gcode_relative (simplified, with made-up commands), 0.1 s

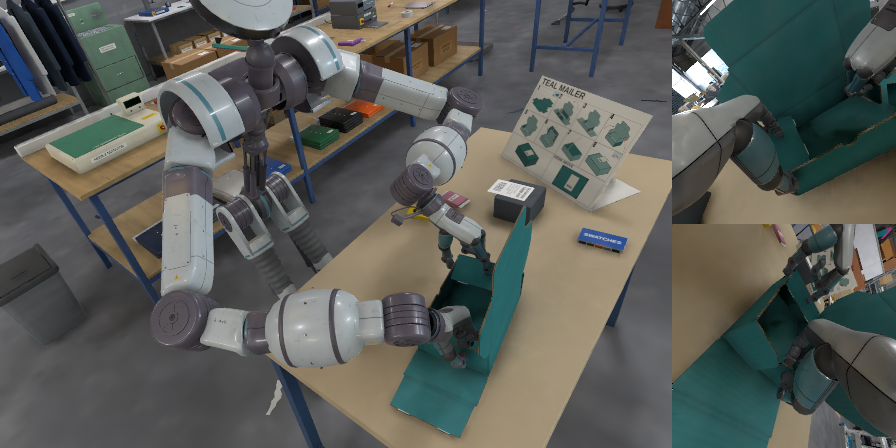R 772 -139 840, 42 7 -90, -14 99 1, 0, tips 23 48 132, 28 66 135, 9 56 79. L 658 68 884, 19 2 -98, -97 -15 -19, 51, tips 18 -8 154, 22 -105 157, 9 -54 80. Base. Camera 1049 -662 1673, -61 52 -60, 73 67 -17

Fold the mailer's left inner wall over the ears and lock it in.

T1 G91 G1 X0.0 Y0.0 Z0.0 A0.0 B0.0 C0.0 S0.1
T2 G91 G1 X-1.5 Y3.3 Z-0.1 A0.1 B0.9 C-4.2 S31.9
T2 M100 (thumb) 0.0 1.8 0.0
T2 M100 (index) -0.4 -1.8 -0.1
T2 M100 (middle) 0.0 0.1 1.5
